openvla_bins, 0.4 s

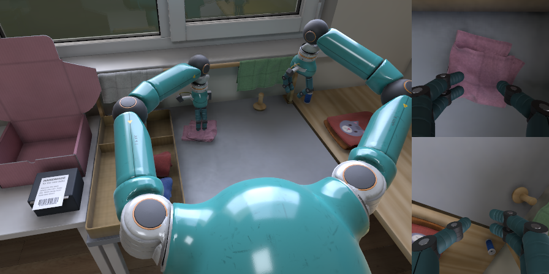R 325 -168 1035, -2 63 78, -65 -60 47, 26, tips 0 -22 146, 12 21 146, -12 21 147. L -23 -58 1087, 0 75 66, -14 -65 75, 47, tips 0 33 146, 12 -31 147, -12 -32 147. Base. Camera 721, 0 -76 -65

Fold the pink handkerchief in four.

128 128 128 128 128 128 53 128 128 128 128 128 128 128 128 128 128 140 142 128 147 145 71 128 124 127 128 132 127 128 131 127 128 128 128
